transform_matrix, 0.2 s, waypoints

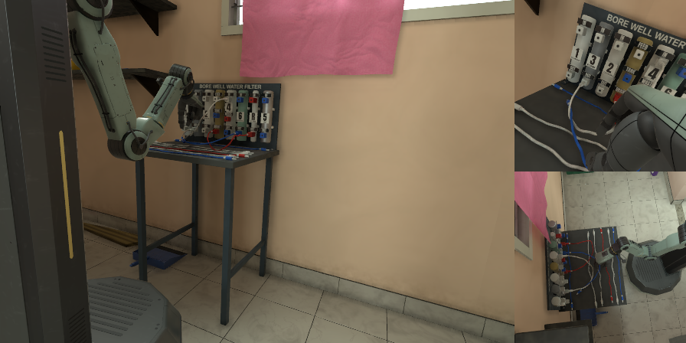R 590 -20 837, 20 28 -94, 98 -9 18, 16, tips 19 32 148, 20 80 150, 8 53 90, -13 48 80. Base. Camera -565 -647 887, 95 23 -20, 24 -97 5
matrix: 0.036 0.980 0.196 0.590 0.957 -0.091 0.275 -0.020 0.287 0.177 -0.941 0.837; gripper: 0.016; thumb: 0.019 0.032 0.148; index: 0.020 0.080 0.150; middle: 0.008 0.053 0.090; ring: -0.013 0.048 0.080
base: 0.000 0.000 0.000

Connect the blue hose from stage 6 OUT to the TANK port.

matrix: 0.084 0.970 0.228 0.587 0.909 -0.169 0.381 -0.048 0.408 0.175 -0.896 0.832; thumb: 0.019 0.031 0.148; index: 0.020 0.081 0.150; middle: 0.008 0.053 0.089
